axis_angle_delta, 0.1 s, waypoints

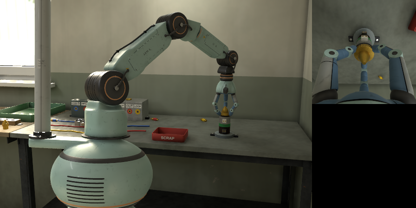R 442 -424 116, 0 0 -100, 55 83 0, 41, tips 0 -28 146, 25 14 146, -25 15 146. Base. Camera -1098 -354 422, 97 16 -17, 17 -99 0

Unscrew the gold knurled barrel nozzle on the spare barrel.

position: 0.0 0.0 0.3; rotation: 0.00 -0.01 1.00 38.2; gripper: 2.7; thumb: 0.0 2.6 -1.4; index: -3.2 -1.8 -2.0; middle: 3.3 -1.9 -2.1
base: 0.0 0.0 0.0
